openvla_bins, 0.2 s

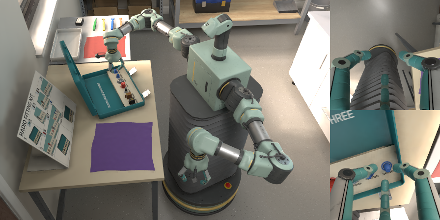R -307 -255 1866, -4 57 82, 35 -76 54, 37, tips 0 -26 146, 23 13 146, -22 13 147. L 118 266 1238, -2 68 73, -94 25 -25, 64, tips 0 40 147, 34 -20 147, -34 -20 147. Base. Camera 1259, 2 -68 -73

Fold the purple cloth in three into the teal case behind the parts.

131 141 94 123 140 143 66 128 128 128 128 128 128 128 128 128 128 128 128 128 128 128 115 128 128 128 128 128 128 128 128 128 128 128 128
